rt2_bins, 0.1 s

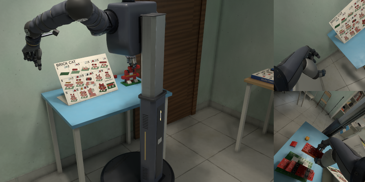R 297 -369 159, 0 1 -100, -92 40 0, 26, tips 15 26 124, 24 67 125, 6 68 125, -10 41 57, -22 41 52. L 291 449 373, 0 0 -100, -94 34 0, 31, tips 15 -15 124, 15 -78 125, 6 -43 74, -10 -40 66, -21 -40 59. Base. Camera -778 1125 722, 52 -76 -39, -82 -57 -1

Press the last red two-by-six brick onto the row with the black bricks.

0 140 122 126 128 128 129 226 128 128 128 128 128 128 128 128 128 128 128 128 128 129 127 128 128 128 128 128 128 173 128 128 128 128 128 128 128 128 128 128 128 128 128 128 128 128 128 128
